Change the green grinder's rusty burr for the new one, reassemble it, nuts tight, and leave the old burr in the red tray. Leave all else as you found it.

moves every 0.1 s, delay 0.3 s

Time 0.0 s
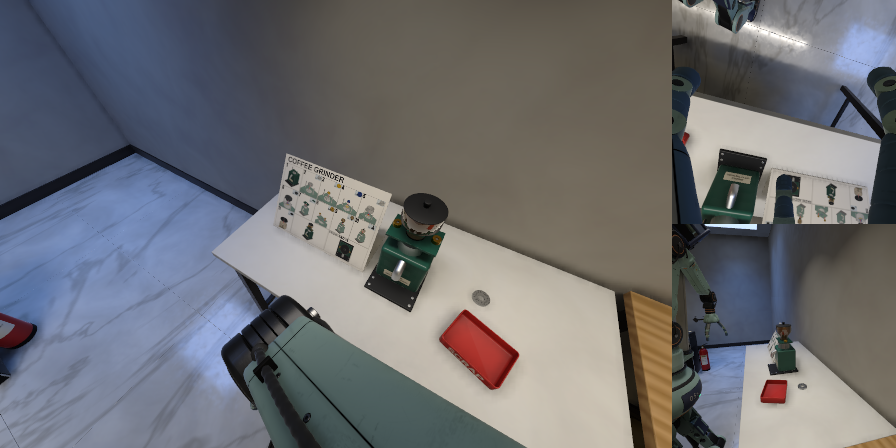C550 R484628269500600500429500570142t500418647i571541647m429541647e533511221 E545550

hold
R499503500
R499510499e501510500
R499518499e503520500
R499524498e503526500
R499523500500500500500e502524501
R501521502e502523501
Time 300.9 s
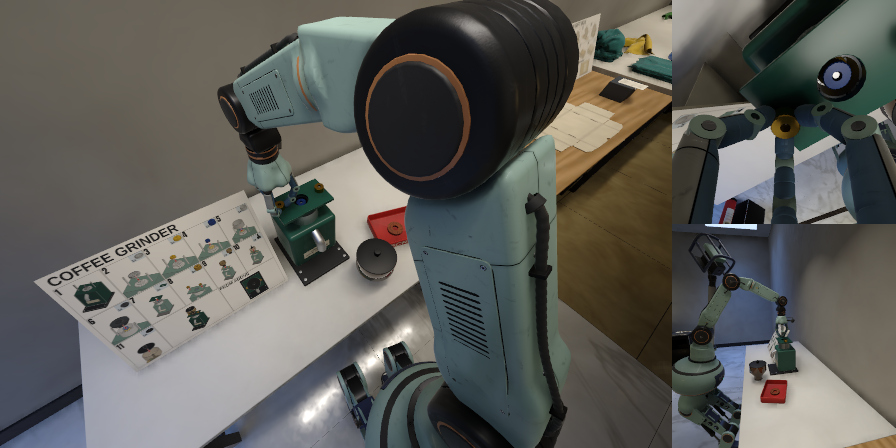C553 R461617353500600500583500444018t500483646i516509646m486509646e517523295 E478553

R500501500500498500500t500504499i494497498m505497498
R500500501500497500500t500499500i501500500m499500500
R501500501500496500500t500497500i503501500m497502500
R501500501500491500500t500495500i504502500m496503500
R500500501500472500500t500493500i506503500m494504500
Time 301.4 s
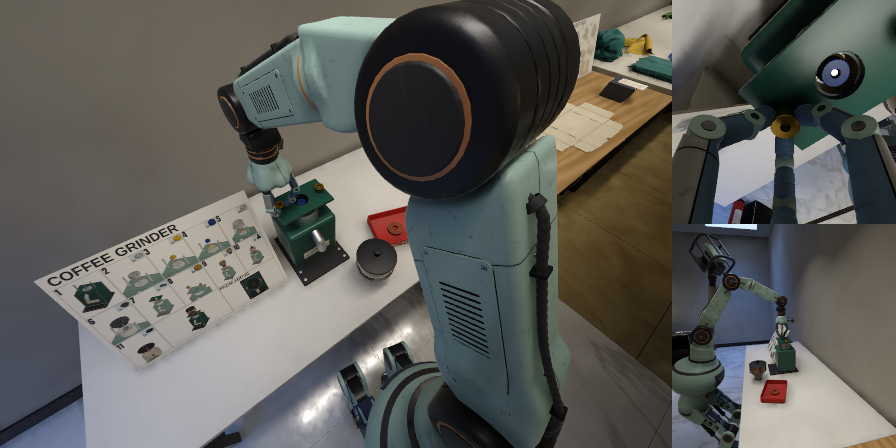C553 R461617353500600500582500443019t500483646i516510646m486509646e517523294 E478553

R500499500500452500500i503502500m494503500
R500499500500442500500t500497500m497502500
R500500500500440500500m499500500
R500500500500440500500
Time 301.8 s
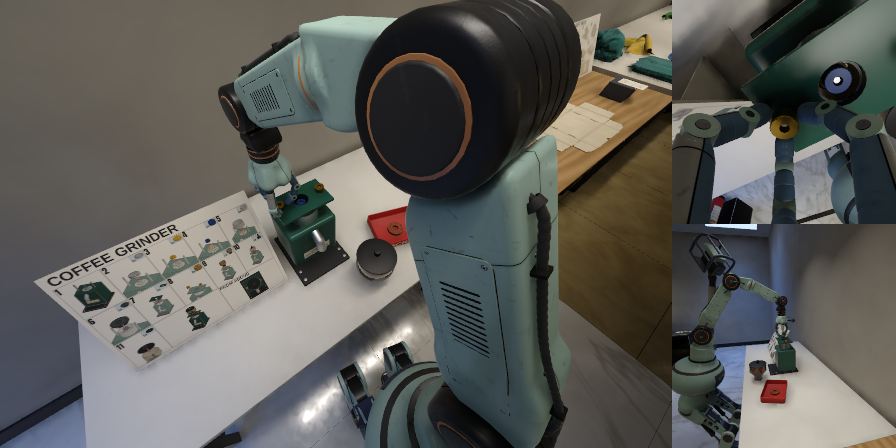C553 R461617354500600500592500461028t500478647i520511646m482511647e517523294 E478553

R500500500500441499500
R500500500500441499500
R500500500499441500500
R500500500499441500500
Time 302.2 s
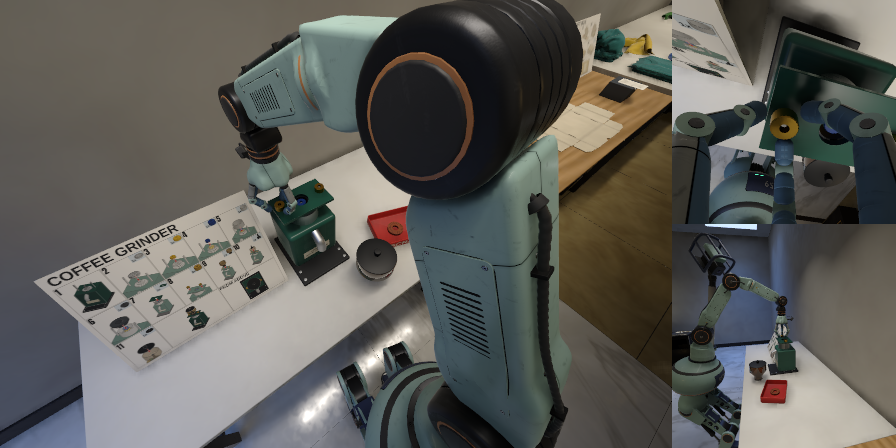C553 R461617354500600500588500547034t500475647i522513646m478513647e517523294 E478553

R500500500500439500500
R500500500500440500500
R500500500500440499500
R500501500500441499500
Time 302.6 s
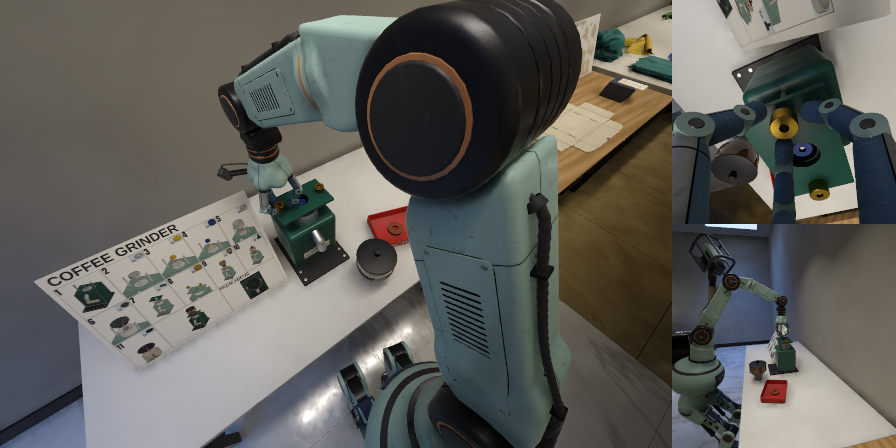C553 R461617354500600500519500598034t500475647i522513646m478512647e517523294 E478553

R500500500499441500500
R500500500499440500500
R500500500500441500500
R500500500500441500500
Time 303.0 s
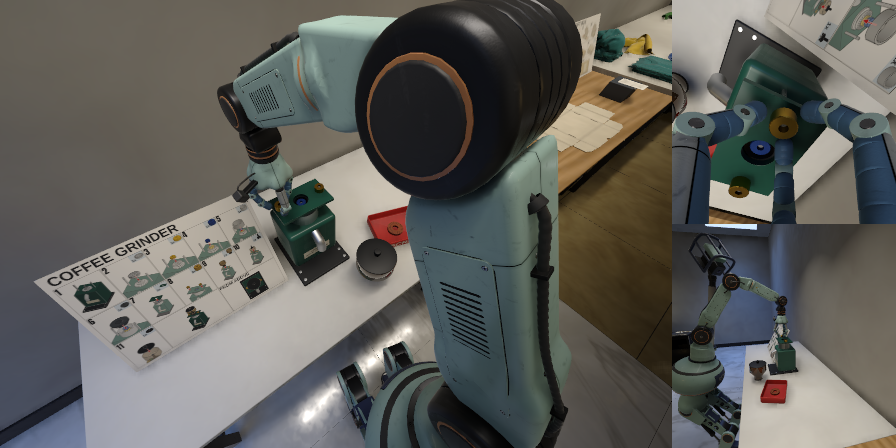C553 R461617354500600500436500576034t500475647i522513646m478512647e517523294 E478553

R500500500500439499500
R500500500500440499500
R500500500500440500500
R500500500500440500500
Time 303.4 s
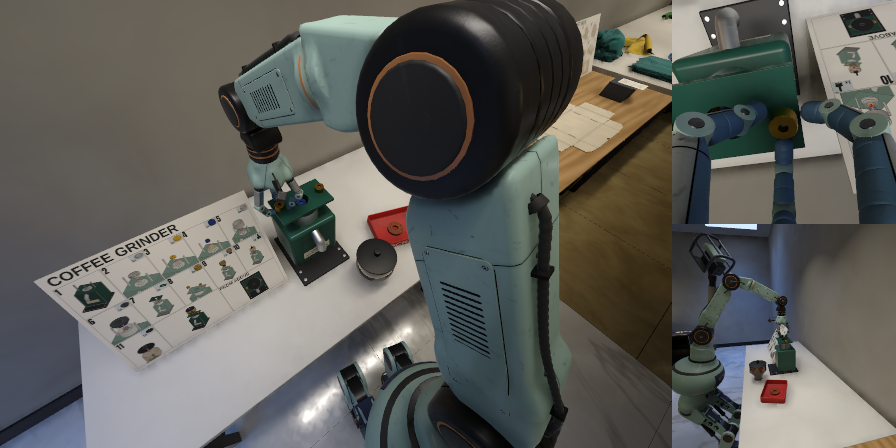C553 R461617354500600500400500497034t500475647i522513646m479512647e517523294 E478553

R500500500500441500500
R500500500500441499500
R500500500500439499500
R500500500500440500500
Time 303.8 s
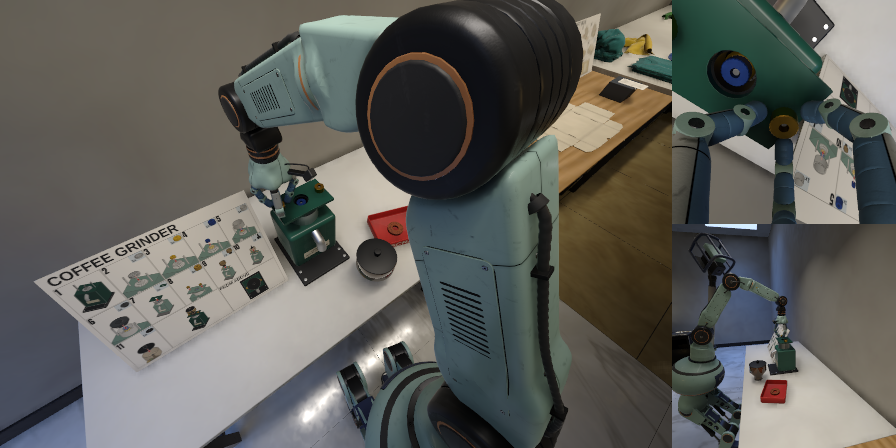C553 R462617354500600500440500420034t500475647i522513646m479512647e517523294 E478553

R500500500499444500500
R500500500500466500500
R500500500500488500500
hold
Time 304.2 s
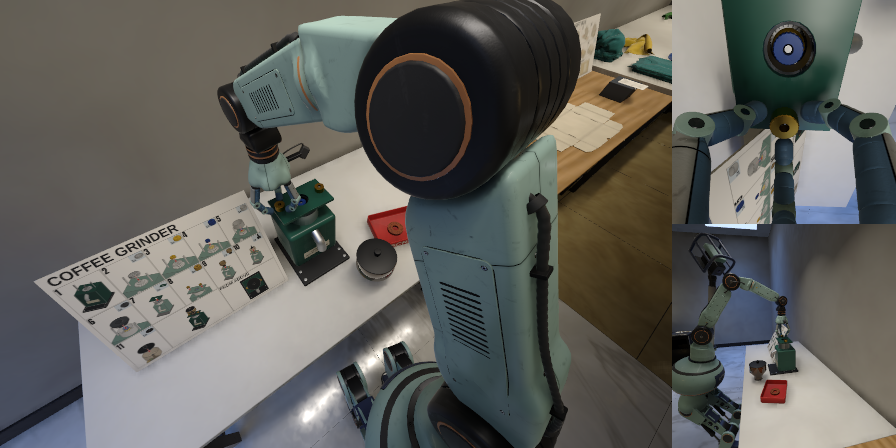C553 R461617354500600500526500403034t500475647i522513646m479512647e517523294 E478553

hold
R500500500500501500500t500505500i496498500m504498500
R500500500500502500500
R500500500500504500500t500505500i496498500m504498500
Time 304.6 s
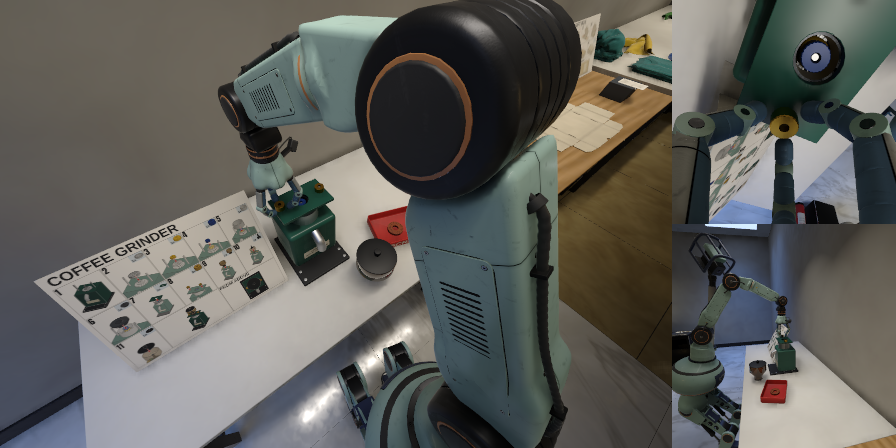C553 R462617354500600500554500416034t500475647i522513646m479512647e517523294 E478553

R500500500500509500500t500505500i496497500m504497500
R500500500500528500500t500505500i496497500m504497500
R500500500500548500500t500505500i496497500m504497500
R500500500501558500500t500503498i496498498m504498498
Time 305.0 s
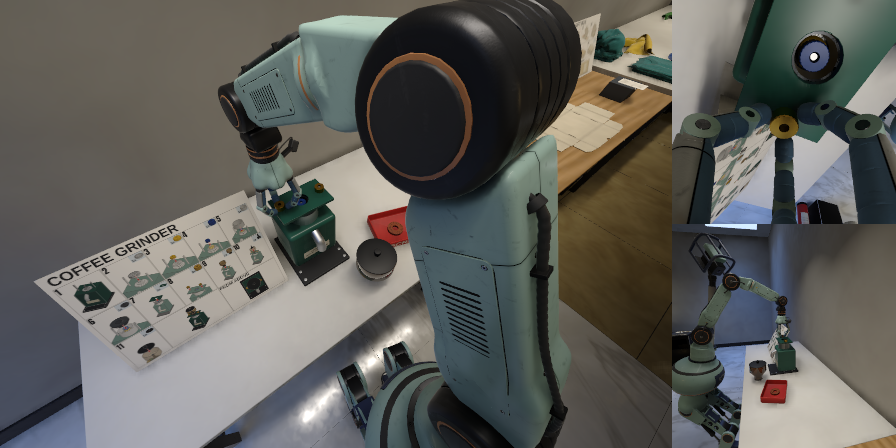C553 R462617354500600500551500414026t500479647i518511646m482511647e517523294 E478553

R500500500501560500500t500509495i489495494m511493493
R500500500500561500500t500515492i482491489m518489488
R500500500500560501500t500516492i480490488m519488488
R500499500500560501500
